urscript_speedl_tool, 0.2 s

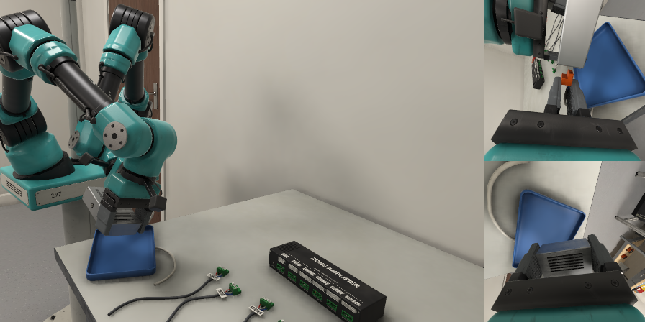R -230 342 693, -31 94 -13, -60 -30 -74, 74. L -246 328 817, 50 33 -80, -49 87 5, 14. Camera 438, 1 27 96, 100 -5 0

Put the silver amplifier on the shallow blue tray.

speedl(in_tool([0.000, 0.000, 0.000, 0.00, 0.00, 0.00]), a=5) # right
rq_move(81) # right
speedl(in_tool([0.007, 0.002, 0.004, 0.02, -0.04, -0.01]), a=5) # left
rq_move(255) # left
